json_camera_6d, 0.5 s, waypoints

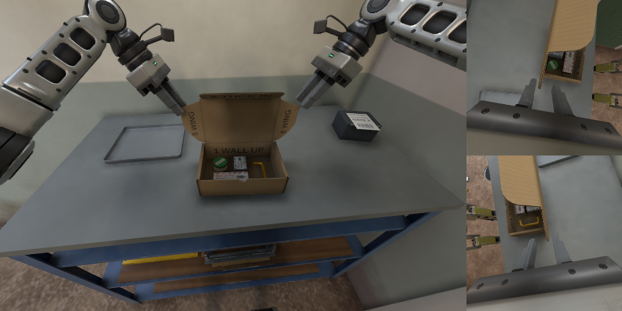R 189 -148 452, -50 66 56, -8 -68 73, 32. L -143 -130 450, 50 62 60, 3 68 -73, 32. Base. Camera 407, 0 -74 -67
{"right": {"position": [0.189, -0.148, 0.452], "rotation": [-0.861, -0.323, -0.393, -0.075, -0.683, 0.727], "gripper": 0.032}, "left": {"position": [-0.143, -0.130, 0.450], "rotation": [0.866, -0.385, -0.319, 0.033, 0.681, -0.732], "gripper": 0.032}, "base": [0.000, 0.000, 0.000]}

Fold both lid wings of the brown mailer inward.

{"right": {"position": [0.172, -0.130, 0.475], "rotation": [-0.860, -0.316, -0.400, -0.084, -0.685, 0.724], "gripper": 0.000}, "left": {"position": [-0.133, -0.120, 0.463], "rotation": [0.865, -0.383, -0.324, 0.032, 0.686, -0.727], "gripper": 0.000}, "base": [0.000, 0.000, 0.000]}
